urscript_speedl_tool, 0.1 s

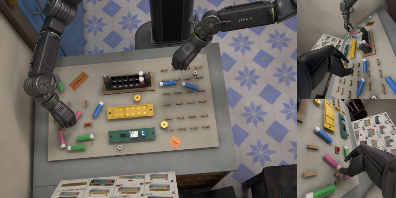R -370 1305 364, -11 98 -16, 81 0 -59, 13, tips 13 21 105, 13 58 105, 6 37 62, -8 34 56, -18 33 50. L 45 1222 542, -10 97 -20, 79 20 58, 11, tips 13 -23 105, 13 -56 106, 6 -37 62, -8 -33 56, -18 -33 50. Base. Camera 1364, -5 95 32, 100 6 0

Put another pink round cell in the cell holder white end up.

speedl(in_tool([0.007, -0.001, 0.040, 0.00, 0.00, 0.00]), a=5) # right
rq_move(213) # right
set_thumb([0.000, 0.000, 0.000]) # right
set_index([0.000, 0.000, 0.000]) # right
set_middle([0.000, 0.000, 0.000]) # right
set_ring([0.000, 0.000, 0.000]) # right
set_little([0.000, 0.000, 0.000]) # right
speedl(in_tool([0.000, 0.000, 0.000, 0.00, 0.00, 0.00]), a=5) # left
rq_move(223) # left
set_thumb([0.000, 0.000, 0.000]) # left
set_index([0.000, 0.000, 0.000]) # left
set_middle([0.000, 0.000, 0.000]) # left
set_ring([0.000, 0.000, 0.000]) # left
set_little([0.000, 0.000, 0.000]) # left
set_base([0.000, 0.000, 0.00])
